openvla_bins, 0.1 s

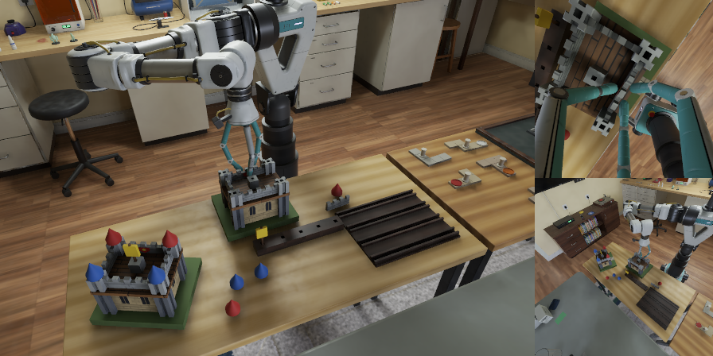R -55 -25 1009, 6 83 56, -35 -51 79, 22, tips 0 -18 199, 15 8 199, -15 9 199. Base. Camera 720, -4 -79 -61

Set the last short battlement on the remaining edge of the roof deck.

129 120 122 128 120 124 32 128 128 128 128 128 128 128 128 128 128 128 128
